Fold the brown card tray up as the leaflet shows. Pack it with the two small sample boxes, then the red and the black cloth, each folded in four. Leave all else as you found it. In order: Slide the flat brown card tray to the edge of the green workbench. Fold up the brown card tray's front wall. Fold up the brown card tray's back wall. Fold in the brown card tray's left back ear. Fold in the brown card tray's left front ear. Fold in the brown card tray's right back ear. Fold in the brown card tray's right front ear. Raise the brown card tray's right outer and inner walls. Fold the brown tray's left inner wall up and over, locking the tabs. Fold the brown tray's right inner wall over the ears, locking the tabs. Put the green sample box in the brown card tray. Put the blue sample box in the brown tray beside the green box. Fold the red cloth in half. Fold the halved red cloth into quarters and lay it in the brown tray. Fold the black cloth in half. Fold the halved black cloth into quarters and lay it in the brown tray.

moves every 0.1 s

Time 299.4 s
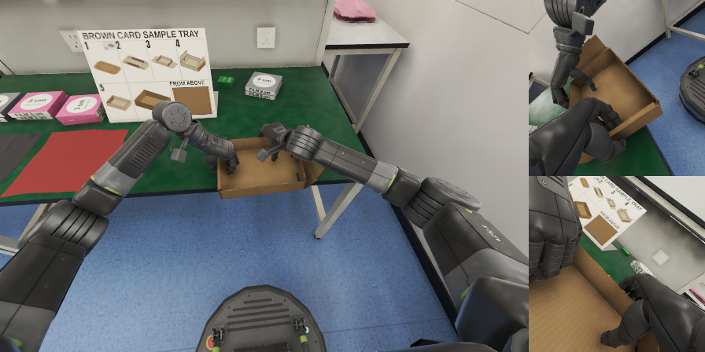C554 R507623371487596527458470586075t513501625i521592625m504592625r487587622l472589609e592588298 L470625346489599498402488485020t515469623i522433625m504433624r487435621l472437609e412591284 E494546

L502503501499499506500t501497499
L502503500499499506500i499501500
L502503500499500505500t501496499
L502502500499500503500t501499500m500499501r500499501l501498500
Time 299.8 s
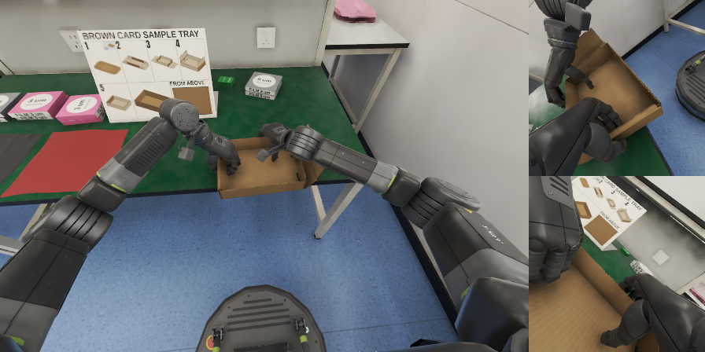C554 R507623371487595527458470586075t513501625i521592625m504592625r487587622l472589609e592588298 L471625346481598497403481484022t515470623i521433625m504433624r487435621l472437609e413589286 E494546

L501502501t501495500i500503500m500500501
Lt501491498i500504499m500501500r500501500
hold
Lt500493499l500501500
Lt500495499i500502500m500501500
Lt500496499
Lt501488497i500505499m500502500
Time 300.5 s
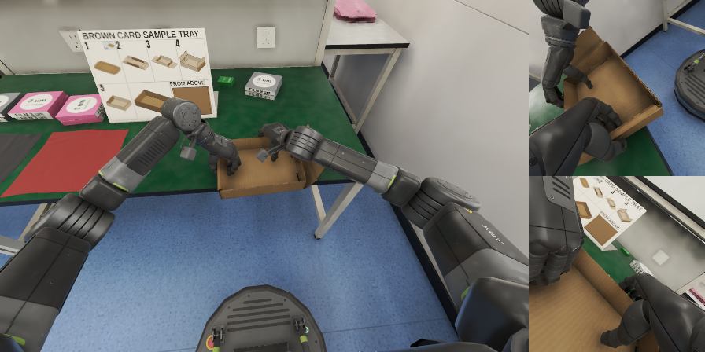C554 R507623371487595527458470586075t513501625i521592625m504592625r487587622l472589609e592588298 L471625347480598496403480484022t515470624i521434625m504433625r487435621l473436609e414589287 E494546

Lt502478492i500511497m500505498r500502499
Lt503469487i499516495m501508497r500503499
hold
Lt503470487
